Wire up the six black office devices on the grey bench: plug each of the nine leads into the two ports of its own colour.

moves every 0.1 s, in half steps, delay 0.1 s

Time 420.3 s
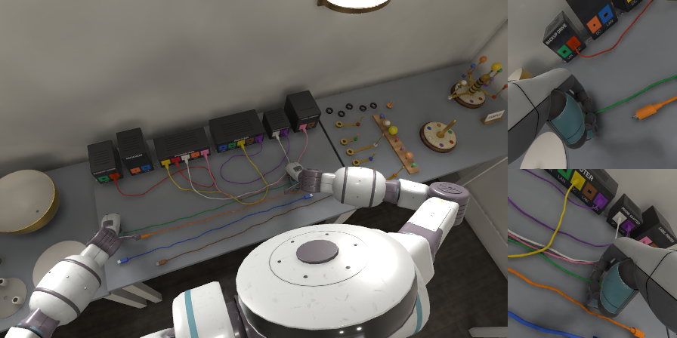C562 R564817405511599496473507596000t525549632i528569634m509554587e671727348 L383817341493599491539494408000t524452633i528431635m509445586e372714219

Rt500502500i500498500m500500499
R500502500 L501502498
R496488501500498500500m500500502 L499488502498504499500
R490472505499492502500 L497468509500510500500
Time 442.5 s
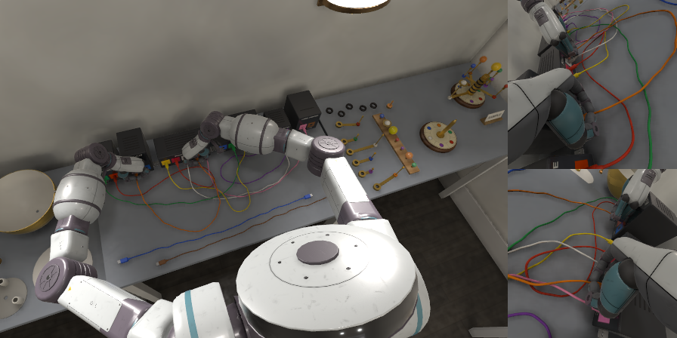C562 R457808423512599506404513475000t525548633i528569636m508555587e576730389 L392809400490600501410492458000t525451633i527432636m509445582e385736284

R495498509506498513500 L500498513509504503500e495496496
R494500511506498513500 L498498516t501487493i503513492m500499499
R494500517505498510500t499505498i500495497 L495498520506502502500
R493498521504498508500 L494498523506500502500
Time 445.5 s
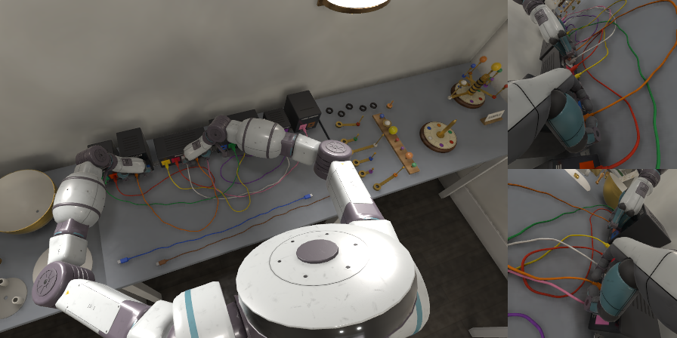C562 R456808424499599513404503472004t524540633i527575635m509554593e583733388 L392809402488599510409493460005t524460633i526423635m509446593e384736281

R508474484500506500500 L502474482500496500500
R521468469501516498500 L505468463500486500500
R539474456498526499500i500499500e563484503 L506474447501474498500
R563484454498534499500 L504484434501466498500
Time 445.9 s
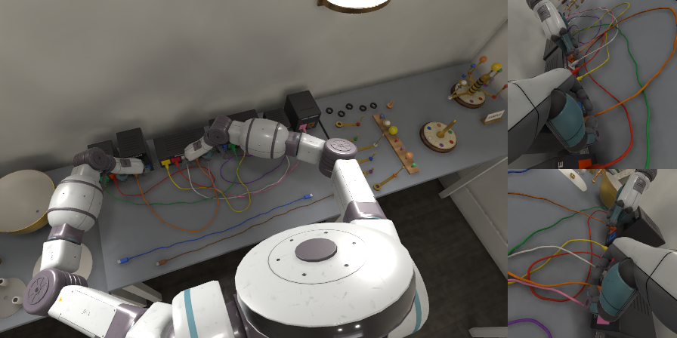C562 R459804420501599513402503480005t524540633i526578636m509554593e587732389 L393805397487599509412493454005t524460633i526424635m509446593e381734276

R586490462498538499500 L503488431501462498500
R603500467498538499500 L502496429499460497500e471468407
R612502472498538499500 L501500430499460497500e473462410
R613500474498538499500 L499500430501460498500
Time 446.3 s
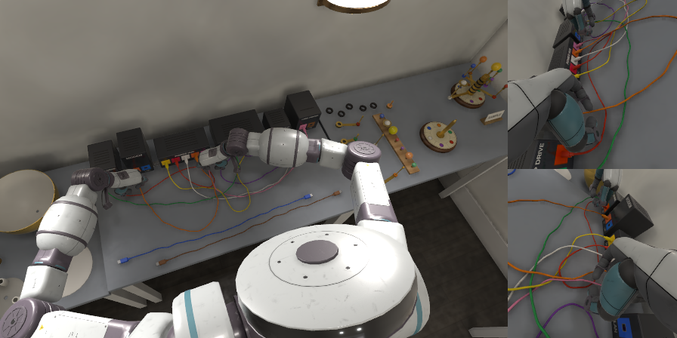C562 R477802412504599512400504506005t524540633i526577636m509554593e607731386 L393803382486599505427493432005t524460633i526424635m509446593e375729257

R613502474498538499500 L500504428501460498500
R613500474498538499500 L500500428500460500500
R614502472498538499500 L499500430500460500500
R613504474498540499500e597492449 L502502429499460497500
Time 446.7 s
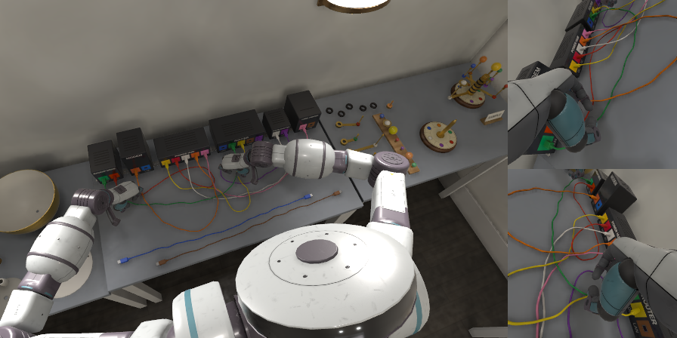C562 R501802407507599509406504533005t524540633i526577636m509554593e631732378 L393803368485599501450494414005t524460633i526424635m509446593e371721240

R613504474499540497500 L499502430499460497500
R612502476499538497500 L499502430499460497500
R613502474499538497500 L500504428500460500500
R615502475499538497500 L500502428500458500500
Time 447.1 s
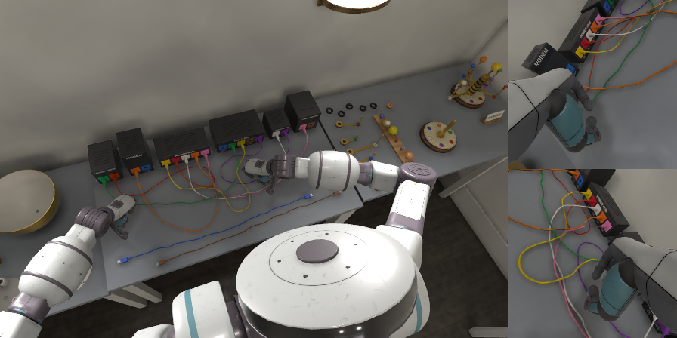C562 R524803401510599506418505557005t524540633i526577636m509554593e651730366 L393803353487599497476494403005t524460633i526424635m509446593e370711227

R614502472498538499500e580464443 L501500430500458500500
R615502475499538497500e577456445 L501500430499460497500
R613502474499538497500e573452445 L499500430499460497500
R613504474499538497500 L498504429498458499500
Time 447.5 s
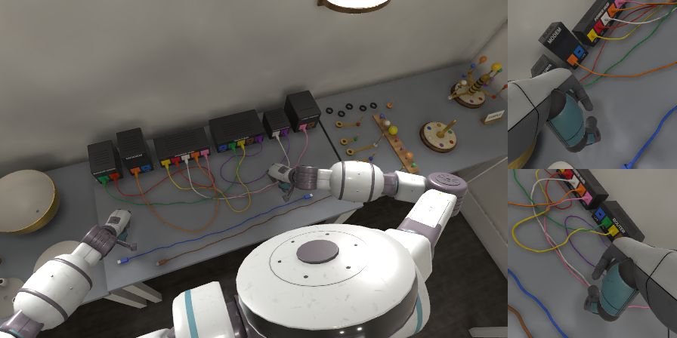C562 R548802396511599502437505577005t524540633i526577636m509554593e668723354 L394803338489599494505494400005t524460633i526424635m509446593e369700217

R613508474499538497500 L499508425498458499500
R604510477498536499500 L500512428500462500500
R590516481498532499500 L501516432500468500500
R569518484499526497500 L500520445498474499500
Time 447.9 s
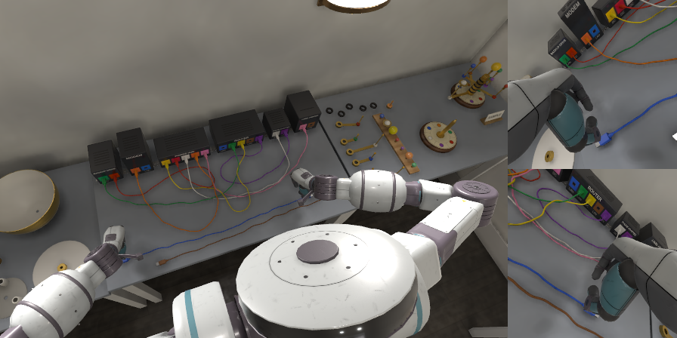C562 R571804390511599498459506591005t524540633i526577636m509554593e681713342 L394805323491599491532494405005t524460633i526424635m509446593e369689212

R548516490499518497500 L498518457498482499500
R527510497499510497500 L498510476498490499500
hold
R500502500
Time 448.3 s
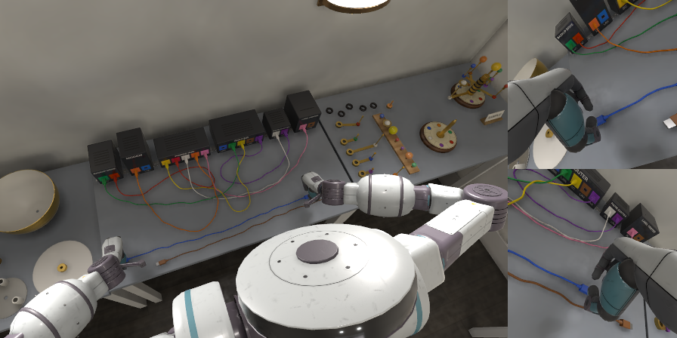C562 R579807389512599496470507595005t524540633i526577636m509554593e685708338 L394807315493599490543494410005t524460633i526424635m509446593e369685211

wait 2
L500500500
hold
L503500499
R501500498
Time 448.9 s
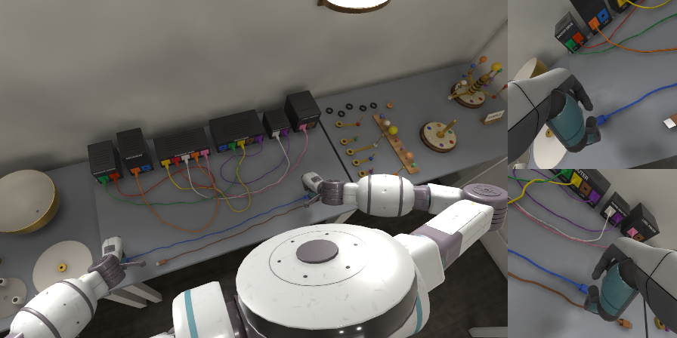C562 R579807388512599496470508595005t524540633i526577636m509554593e685708338 L394807315493599489542493410005t524460633i526424635m509446593e369685211

hold
hold
hold
R491512497 L507512505
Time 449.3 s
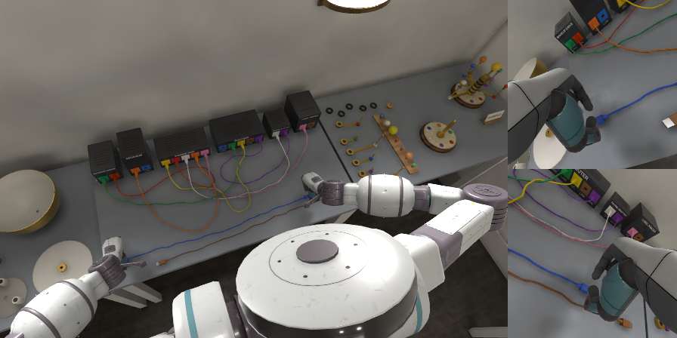C562 R579807388512599496470507595005t524540633i526577636m509554593e685708338 L394807315493599489542493410005t524460633i526424635m509446593e369685211

R483524494 L514526507500498500500
R479538493 L518540509
R485538495502500501500 L514540507
R491536495 L509536503
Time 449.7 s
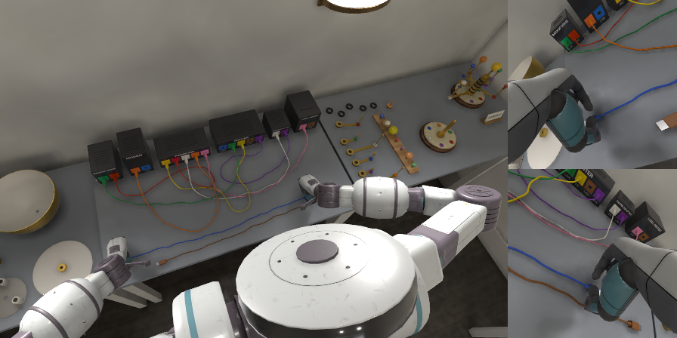C562 R576812387512599496470508595005t524540633i526577636m509554593e683713339 L396813317493599489543493410005t524460633i526424635m509446593e369692211

R498528499e494510504 L502528501
R500516500 L501516498
L500506500
hold
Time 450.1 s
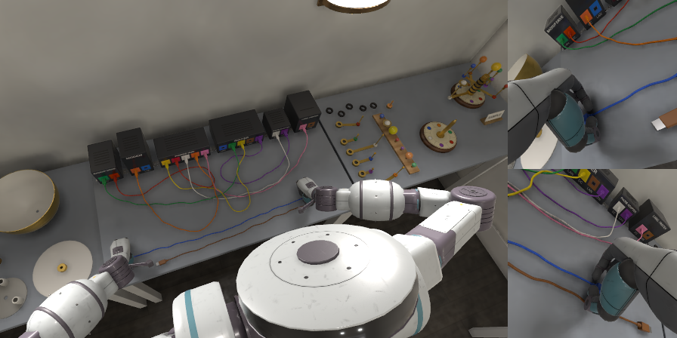C562 R576817387512599497470506595004t524540633i526576635m509554593e681716340 L397817317493599490543494410004t524460633i526424635m509446593e370697212

Ri500500501
Rt500501501i500499501 Lt500499500i500501501
Rt500504501i500496501 Lt500496500i500504501
Rt500504500
Rt500505500i501496501 Lt500496500i501504500
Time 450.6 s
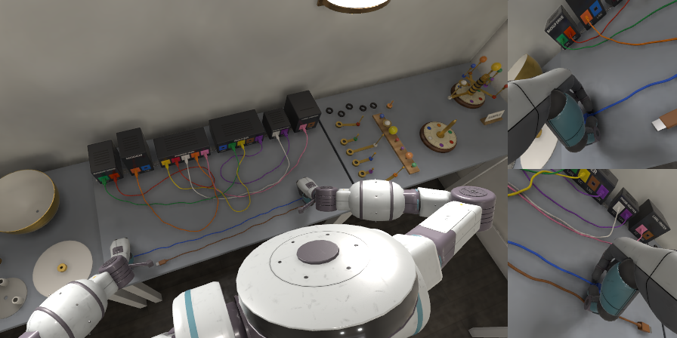C562 R576817387511599497470506595003t524541634i527575635m509554593e682716340 L397817317493599490543494410003t524459633i527425635m509446593e370697212

Rt500504499i501496500 Lt500497500i501504500
Ri501495501 Lt500497500i501504501
Rt500503500 Lt500502500i500504501
Rt500503500i500496501 Li500504501
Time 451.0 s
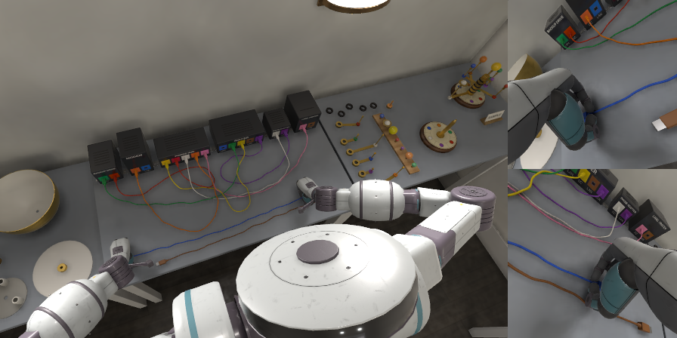C562 R576817387511599497470506595000t524546633i528570635m509554593e682716340 L397817317493599490543494410000t524455633i528430635m509446593e370698212

Rt500501499i500499499 Lt500500499i499500500
Rt501508496i501492496m500500497 Lt501493498i501503498m500500498
Rt501509495i501491495m500499496 Lt501488495i501507495m500501496
Rt501508496i501492496 L501504498t501486494i502511494
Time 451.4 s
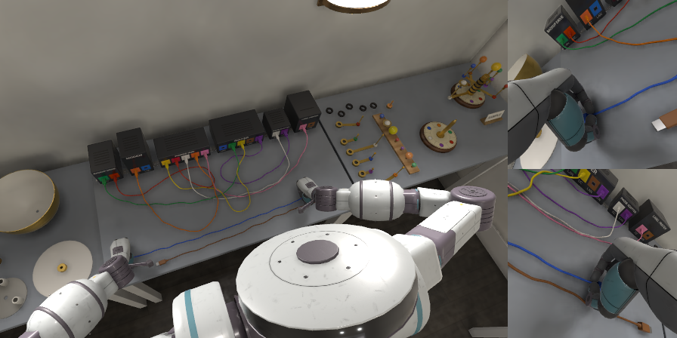C562 R575817387511599497470506595000t524547633i528568635m509554592e681716340 L397817317493599490543494410000t524455633i528432634m509446593e370698212

R503504499t501504498i501495498m500500496 Lt501490495i502509495m500500496
Rt500502499i500497499 Lt501493497i501507497m500500496
Lt501496498i501505498m500500496
Lt500499500i500502500m500500497
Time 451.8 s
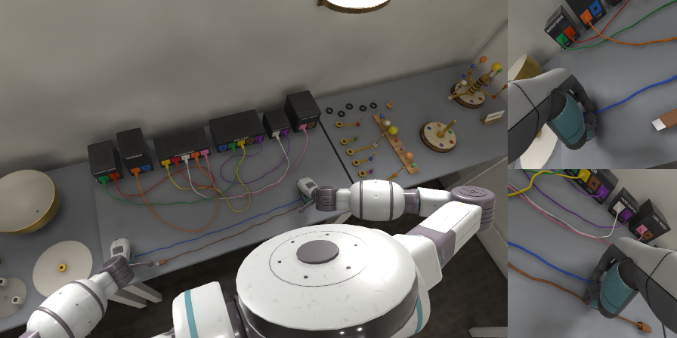C562 R576817387511599497470506595000t524548633i527568635m509554587e681716340 L397817317493599490543494410000t524452632i528432634m509446587e370698212

Lm500499499
R500502500 L500500500m500499501
R493488502500496500500 L500486506500504500500
R483470507500492500500 L500468517500510500500
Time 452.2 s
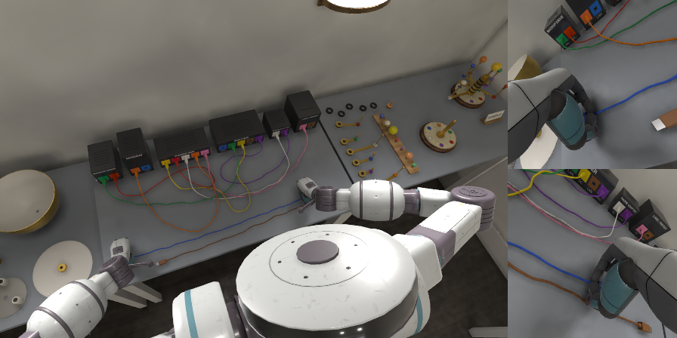C562 R575817387512599497470506595000t524547633i527568635m509554587e681716340 L397817317493599490543494410000t524453632i528432635m509446585e370698212

R466450518500484500500m500500501 L502448535502518501500t501497499i501503499m500500501
R451446525499478502500 L504444548502524501500t501496499m500501500
R433460533501470503500m500500499 L504458565503532499500i501504498m500500498
R421480538501464503500 L505480576503538499500t500495498i500505497m500500496
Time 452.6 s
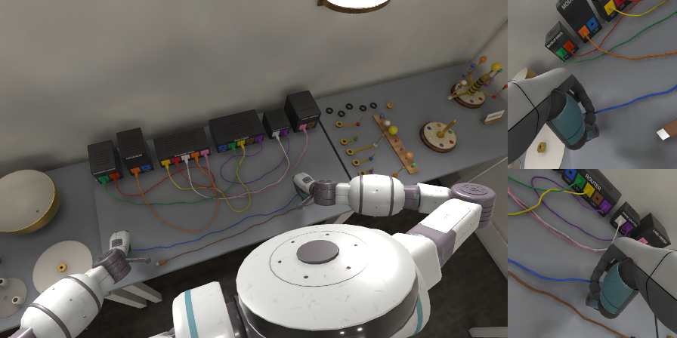C562 R569808390511599498460506592000t524548633i527568635m509554587e680715342 L398808323491599491533495406000t524453633i528432635m509446586e369694212

R413492541501460503500 L504496580501540498500
R412494543501460503500 L503498580503540499500t501494498i501506497m500499497
R415496542501462504500e450522550 L505496580503540497500t501497499i501503498m500500499
R415496542501462504500e448516551 L506496579503540497500m500500502e499544544
